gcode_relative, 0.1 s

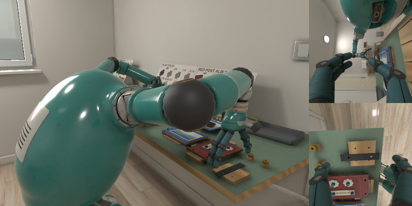R 294 -437 59, -1 1 -100, -100 3 1, 126, tips 0 -81 142, 12 81 143, -12 80 143. L 413 131 174, -55 -83 3, 6 -8 -100, 39, tips 0 29 146, 12 -28 146, -12 -28 147. Base. Camera -255 -822 378, 55 80 -24, 83 -56 0

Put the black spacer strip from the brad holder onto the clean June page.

T1 G91 G1 X-0.1 Y0.1 Z-7.0
T1 M100 (index) 0.0 -1.5 1.3
T2 G91 G1 X0.0 Y0.0 Z0.0 A0.0 B0.0 C0.0 S38.9
